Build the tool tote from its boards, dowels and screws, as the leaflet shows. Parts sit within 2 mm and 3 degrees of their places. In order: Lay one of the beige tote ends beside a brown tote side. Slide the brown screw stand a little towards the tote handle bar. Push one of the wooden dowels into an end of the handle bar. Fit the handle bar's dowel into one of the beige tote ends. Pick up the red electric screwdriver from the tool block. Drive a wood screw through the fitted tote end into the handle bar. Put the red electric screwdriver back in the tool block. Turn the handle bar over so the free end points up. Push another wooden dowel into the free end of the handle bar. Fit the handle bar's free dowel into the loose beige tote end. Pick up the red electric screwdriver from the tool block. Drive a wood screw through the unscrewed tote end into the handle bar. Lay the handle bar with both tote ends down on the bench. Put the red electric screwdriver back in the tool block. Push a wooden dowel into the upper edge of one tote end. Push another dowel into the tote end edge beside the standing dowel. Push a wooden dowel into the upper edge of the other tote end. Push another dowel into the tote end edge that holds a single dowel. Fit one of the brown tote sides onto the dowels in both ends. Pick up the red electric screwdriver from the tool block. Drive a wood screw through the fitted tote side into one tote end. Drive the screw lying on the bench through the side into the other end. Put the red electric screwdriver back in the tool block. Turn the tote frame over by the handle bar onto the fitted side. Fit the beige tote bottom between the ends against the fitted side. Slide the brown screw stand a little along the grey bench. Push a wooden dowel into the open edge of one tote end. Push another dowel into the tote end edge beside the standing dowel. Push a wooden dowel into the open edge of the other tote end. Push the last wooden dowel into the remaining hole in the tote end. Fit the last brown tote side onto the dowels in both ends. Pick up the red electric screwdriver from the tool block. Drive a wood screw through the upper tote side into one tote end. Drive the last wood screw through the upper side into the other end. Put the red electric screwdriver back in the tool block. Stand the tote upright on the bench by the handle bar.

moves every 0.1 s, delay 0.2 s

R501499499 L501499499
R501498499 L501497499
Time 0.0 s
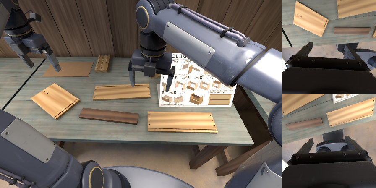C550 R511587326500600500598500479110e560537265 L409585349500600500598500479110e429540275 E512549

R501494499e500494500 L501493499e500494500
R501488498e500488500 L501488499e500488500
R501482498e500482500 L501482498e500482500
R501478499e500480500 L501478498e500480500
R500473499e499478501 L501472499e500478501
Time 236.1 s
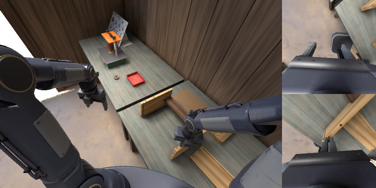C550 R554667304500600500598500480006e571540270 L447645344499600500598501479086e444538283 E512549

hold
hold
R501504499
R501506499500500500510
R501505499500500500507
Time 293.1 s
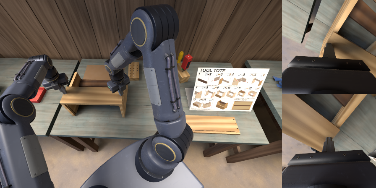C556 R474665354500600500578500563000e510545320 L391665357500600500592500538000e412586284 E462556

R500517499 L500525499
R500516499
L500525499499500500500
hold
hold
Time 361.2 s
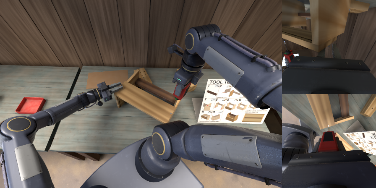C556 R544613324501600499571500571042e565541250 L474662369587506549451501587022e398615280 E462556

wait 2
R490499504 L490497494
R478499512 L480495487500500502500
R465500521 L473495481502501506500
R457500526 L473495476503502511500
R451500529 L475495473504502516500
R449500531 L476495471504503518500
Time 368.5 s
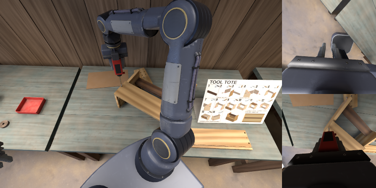C556 R474626369500600499599500516042e529542320 L376642261500600499579500561022e413538209 E462556

hold
R502511500
R502511500
hold
R502511500500501500500
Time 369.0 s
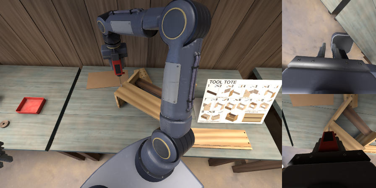C556 R473626370500600499599500517042e528543321 L376642262500600499579500561022e413538210 E462556

hold
hold
hold
R501510500
R501510500
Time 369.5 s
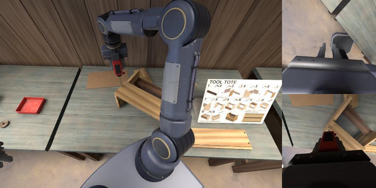C556 R473627370500600499599500517042e528543321 L376642262500600499579500561022e413538210 E462556

R501511500
hold
hold
R502510500
R502510500
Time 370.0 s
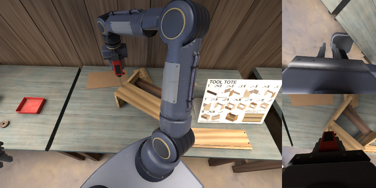C556 R473627370500600499599500517042e528543321 L376642262500600499579500561022e413538210 E462556

R502510500
R501511500
hold
hold
R502510500
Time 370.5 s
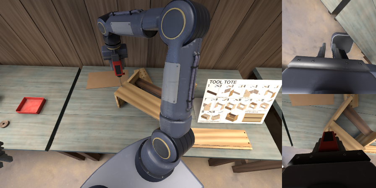C556 R473628370500600499599500517042e528543321 L376642262500600499579500561022e413538210 E462556

R502510500
R502511500
hold
hold
hold
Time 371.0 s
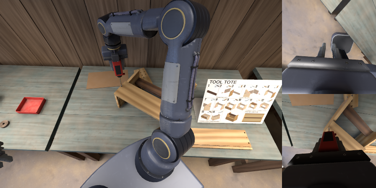C556 R473628370500600499599500517042e528543321 L376642262500600499579500561022e413538210 E462556

R501511500
hold
hold
hold
R502511500
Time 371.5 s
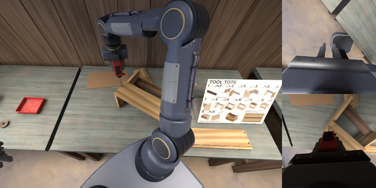C556 R473628370500600499599500517042e528543321 L376642262500600499579500561022e413538210 E462556

hold
hold
hold
R501511500
hold
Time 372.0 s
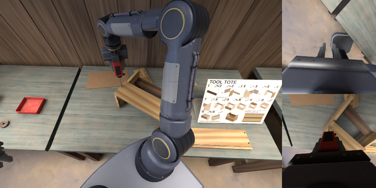C556 R473629370500600499599500517042e528543321 L376642262500600499579500561022e413538210 E462556

R502511500
hold
hold
hold
R501511500
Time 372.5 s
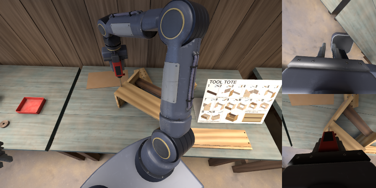C556 R473629370500600499598500517042e528543321 L376642262500600499579500561022e413538210 E462556

hold
hold
R502511500
hold
R502511500
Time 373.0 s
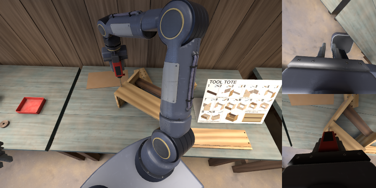C556 R473629370501600499598500517042e528543322 L376642262500600499579500561022e413538210 E462556

hold
hold
R502511500
hold
hold
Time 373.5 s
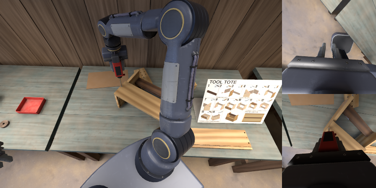C556 R473630370500600499598500517042e528543322 L376642262500600499579500561022e413538210 E462556

R502511500
hold
hold
R501511500
hold
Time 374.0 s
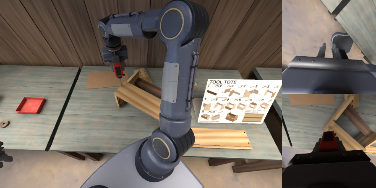C556 R473630370500600499598500517042e528543322 L376642262500600499579500561022e413538210 E462556

R502511500
R502511500
hold
hold
hold
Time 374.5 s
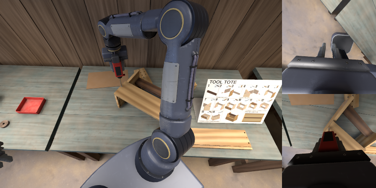C556 R473630370500600499598500518042e528543322 L376642262500600499579500561022e413538210 E462556

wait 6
R502512500
hold
R502511500
hold
hold
R502500500
R502488500
R502474500
R504467500
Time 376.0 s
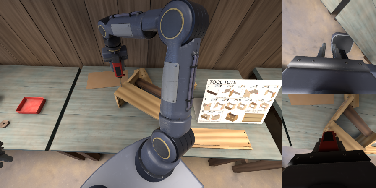C556 R473630369500600499599500517042e528543321 L376642261500600499579500561022e413538209 E462556

R513477501
R525491505500499500500
R538504510500498500500
R548510513500498500500
R554512513
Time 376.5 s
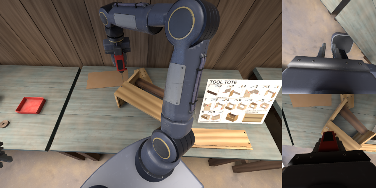C556 R481620371500600499599500517042e535540316 L376642261500600499579500561022e413538209 E462556

R559513515500499500500
R560514516500498500500
R560514515500498499500
R559513515
R559513515501499500500
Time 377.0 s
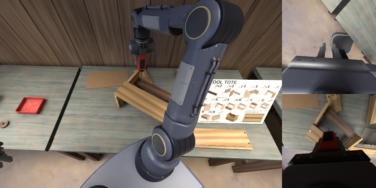C556 R510628379500600499598501520042e543540314 L376642261500600499579500561022e413538209 E462556

R554512513500498500500
R547511511
R541509510
R538508509501499500500
R544509511
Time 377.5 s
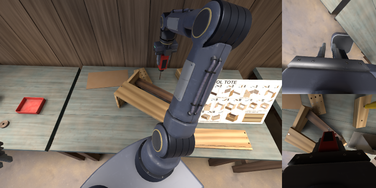C556 R538635387500600498597500522042e548543317 L376642261500600499579501561022e413538209 E462556

R553512513500499500500
R557513515500498500500
R560514516
R559513515501498499500
R558513514
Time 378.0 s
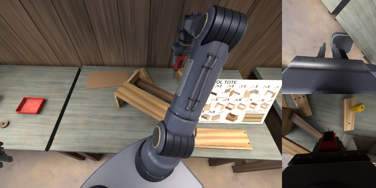C556 R565641394499600499597501525042e554551326 L376642261500600499579501561022e413538209 E462556

R553512513501498500500
R545511511
R527512506
R512513502500500499500
R501508500
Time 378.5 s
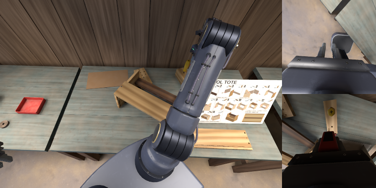C556 R592649401499600499596501528042e562565335 L376642261500600499579501561022e413538209 E462556

hold
hold
hold
hold
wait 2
R499497498
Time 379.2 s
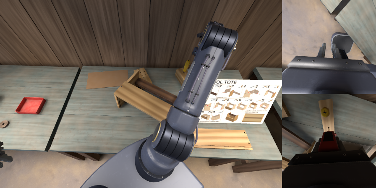C556 R593653402500600499596500528042e563566336 L376642261500600499579501561022e413538209 E462556

hold
R500497498
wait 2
R499503499
R499508499
R499510499
R500508499
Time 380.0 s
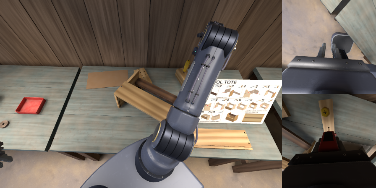C556 R593654402500600499596500528042e563566336 L376642261500600499579501561022e413538209 E462556

R499508498
R499509498
R500508499
R500507499
R500503499
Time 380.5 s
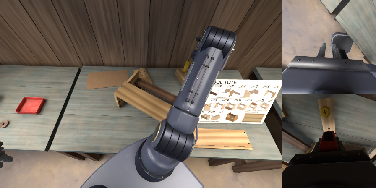C556 R593660402500600499596500528042e563569337 L376642261500600499579501561022e413538209 E462556

hold
hold
R500504499
R500511499
R499516498
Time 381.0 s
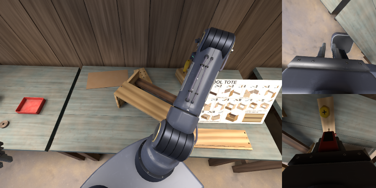C556 R593662402500600499596500528042e563569338 L376642261500600499579501561022e413538209 E462556

R499515498
R500513498
R500510498
R500505499
hold
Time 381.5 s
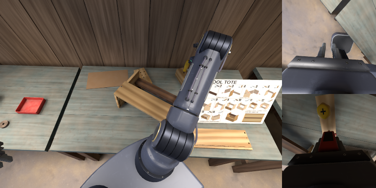C556 R593671402500600499596500528042e564573340 L376642261500600499579501561022e413538209 E462556

hold
R499498498500499500524
hold
hold
R500498499
hold
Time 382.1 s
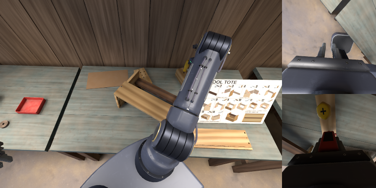C556 R593672402500600499596500529042e564574340 L376642261500600499579501561022e413538209 E462556

hold
hold
hold
R500488498 L504498504500506500500
R500476499 L508496511500513500500
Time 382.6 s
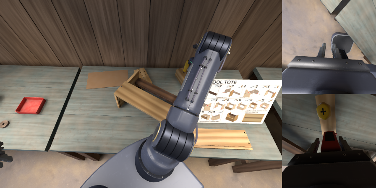C556 R593671402500600499596500529066e565574340 L376642261500600499579501561022e413538209 E462556

R500467499 L512494518500518500500
R500465499 L515494522500522500500
R500464499 L516495523500521500500
R499465498 L515496522500519500500
R493472495500499500500 L515497522500518499500
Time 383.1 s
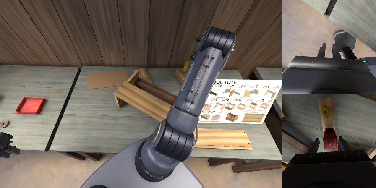C556 R593656402500600499596500529066e563567336 L382639271499600499595501533022e412538212 E462556

R484479491500498500500 L517497523501519499500
R471486485500496500500e492477483 L519498526501519500500
R461489480500495500500 L519499527500520500500
R451491475500494500500 L519500526500519500500
R445491473500494500500 L518500526501518500500
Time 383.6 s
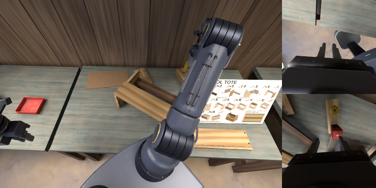C556 R582646397500600499594500533066e559556328 L392638285500600499600500498022e409540220 E462556

R444491471500494501500 L519500527501518500500
R444491471500494501500 L520501529500519500500
R447491473500495500500 L522502532500520500500e491511527
R452492476500495500500 L523503533500520499500
R460493479500496501500 L525504536500523499500
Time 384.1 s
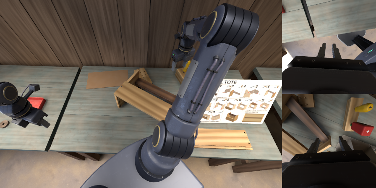C556 R553642383500600500590500543066e552543315 L402639301499600499593500464022e406544232 E462556

R465494482499496501500 L528505540501525500500
R462494481499496500500 L524505535501523500500
R454493477500495500500 L520504528501520500500
R446491472500494500500 L520505529501521500500
R446491472500494501500 L524507533500523500500
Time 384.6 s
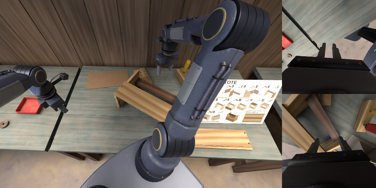C556 R530639372500600500586500551066e549539307 L415642319500600499570500429022e405552248 E462556

R448492474500494501500 L526509538500525500500
R455493477500494500500 L526509537501524500500
R467494482500495500500 L523508532501521500500
R478496488 L519508527501518500500
R489498493 L518508525501518500500
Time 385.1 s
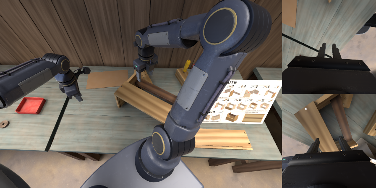C556 R506635360500600500580499560066e547537305 L428646338500600499534499406022e410562267 E462556

R496499497499499500500 L518509526500519500500
L518509526500519500500
L518510525501519500500
L517510522501519500500
L514510520501518500500
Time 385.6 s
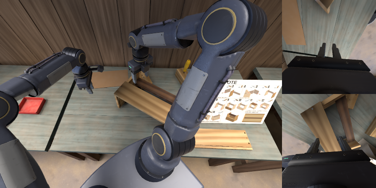C556 R503635358500600500580500561066e546537305 L438652353500600499500499400022e417574280 E462556

L514510521501519500500
L515511521500521500500
L512510517500518500500
L508507511501512500500
L503503504501506500500
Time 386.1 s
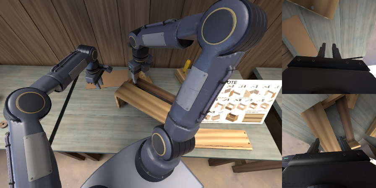C557 R503635358500600500580500561066e546537305 L445658364500600499466499406022e426585289 E462556

L501500500
R500499498
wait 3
L499498498
hold
L499499498
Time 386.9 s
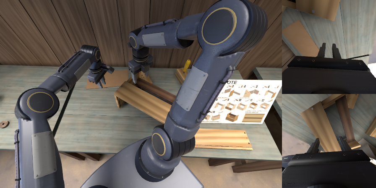C556 R503635358500600500580500561066e546537305 L446659365500600500461500408022e428587290 E462556

L499499498
hold
hold
B499497499
B494489495
B488478489
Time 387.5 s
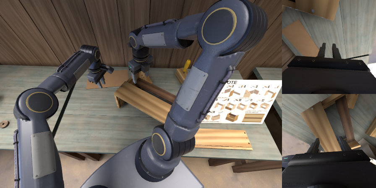C556 R503635358500600500580500561066e547537306 L446658365500600500461500408022e428587290 E462556

B481466483
B477456479
B472449476
B470445473
B469444472
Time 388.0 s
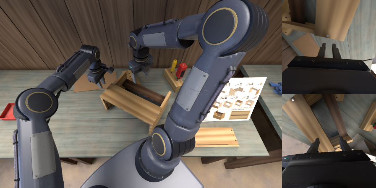C557 R503635358500600500580500561066e547537305 L446658365500600500461500408022e428586290 E462556

B470446474
B472450476
R499499498501500500500 B476456478
B481464482
B487476488
